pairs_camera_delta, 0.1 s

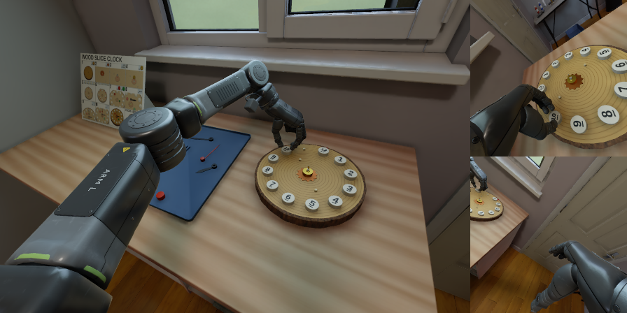R 440 105 -26, 10 75 65, 47 -61 64, 96, tips 15 -12 123, 21 106 124, 4 106 125, -13 107 122, -28 104 102. L 157 -37 643, 9 76 65, -97 -9 24, 19, tips 15 -29 124, 23 -63 125, 6 -64 125, -10 -41 65, -21 -39 59. Base. Head 29 30. Camera 467, -10 -76 -65

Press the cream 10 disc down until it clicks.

L: position x=-1 y=-1 z=-1 grip=+1 thumb thumb_x=+0 thumb_y=+1 thumb_z=+0 index index_x=+0 index_y=+1 index_z=+0 middle middle_x=+0 middle_y=+2 middle_z=+0 ring ring_x=+0 ring_y=+0 ring_z=+0 little little_x=+0 little_y=+1 little_z=+0 | head pan=-0.1 tilt=+0.0
